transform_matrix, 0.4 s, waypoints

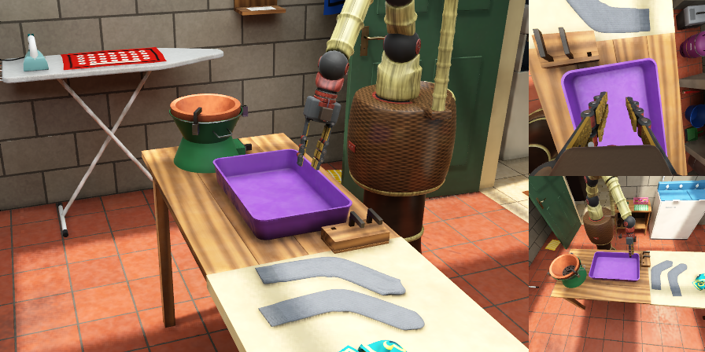R 540 457 198, 26 11 -96, 96 -8 26, 35. Base. Camera 1139 2062 926, -25 -87 -42, -96 28 1
matrix: 0.045 0.963 0.265 0.540 0.991 -0.076 0.106 0.457 0.123 0.258 -0.958 0.198; gripper: 0.035
base: 0.000 0.000 0.000

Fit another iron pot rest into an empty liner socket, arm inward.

matrix: -0.064 0.998 0.020 0.458 0.997 0.065 -0.051 0.588 -0.052 0.016 -0.999 0.146
